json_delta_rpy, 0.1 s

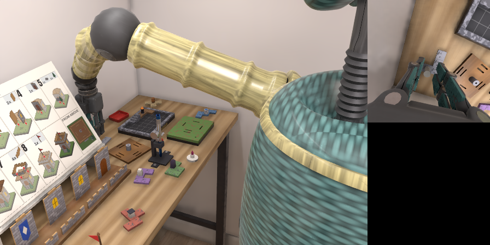R 890 -369 879, 0 0 -100, -99 -11 0, 31. Base. Camera 43 556 1574, 40 -78 -49, -90 -44 -3

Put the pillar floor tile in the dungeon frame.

{"arm": {"position": {"x": 0.4, "y": -0.3, "z": -7.8}}}
